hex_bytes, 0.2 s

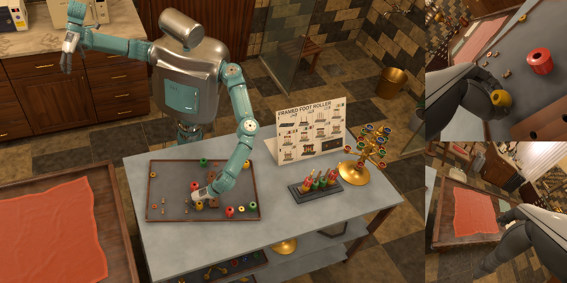R -526 966 1266, 0 100 0, -35 0 -94, 96, tips 15 -12 123, 21 106 124, 4 106 125. L 34 1445 877, 0 100 0, 99 0 15, 34, tips 15 -20 125, 24 -69 126, 6 -69 125. Base. Camera 2281, 5 75 66, 100 -7 0

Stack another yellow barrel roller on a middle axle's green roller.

800800800800800800000800800800800800800800800800800800800800800800D478127917E47FA82A7F28008297F4800800800
